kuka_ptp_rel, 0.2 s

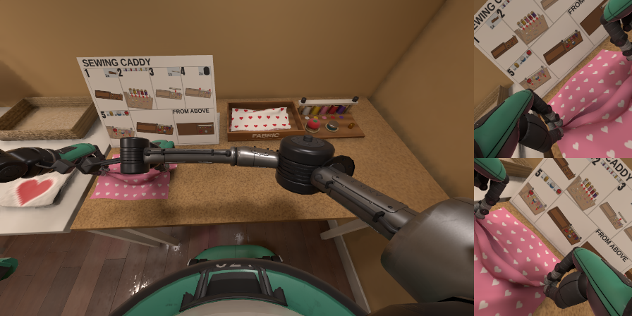R joints 67 -11 -87 81 24 -85 78, 414 228 843, 0 0 -100, 98 21 0, 0, tips 16 34 124, 22 45 124, 7 45 125, -10 43 56, -22 42 51. L joints 49 102 -72 117 68 -24 23, 410 427 841, 1 0 -100, -99 13 -1, 0, tips 17 -32 124, 24 -45 124, 7 -44 124, -11 -43 56, -22 -42 51. Torso joints 252. Base. Camera 126 -3 1293, 57 -2 -82, -4 -100 0

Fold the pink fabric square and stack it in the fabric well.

R: PTP_REL {A1 0.46, A2 0.00, A3 0.73, A4 0.60, A5 0.38, A6 -0.86, A7 -0.38}
L: PTP_REL {A1 0.23, A2 0.64, A3 0.87, A4 0.43, A5 1.76, A6 -0.78, A7 -1.23}
